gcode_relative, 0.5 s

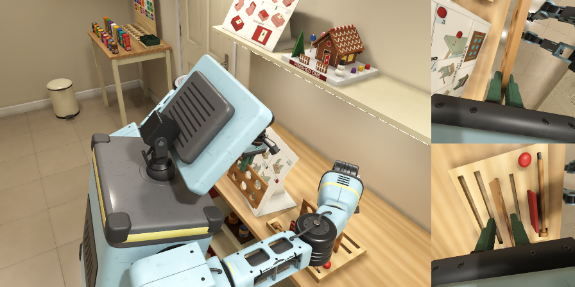R 614 -41 135, -1 1 -100, -99 -13 1, 28. L 414 222 220, -21 3 -98, -95 -22 20, 9. Base. Camera -50 -604 999, 31 75 -58, 93 -38 1

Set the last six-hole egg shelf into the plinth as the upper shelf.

T1 G91 G1 X1.1 Y-0.7 Z-27.7 A-0.5 B-0.4 C0.5 S27.8
T2 G91 G1 X0.0 Y0.0 Z0.0 A0.0 B0.0 C0.0 S0.0
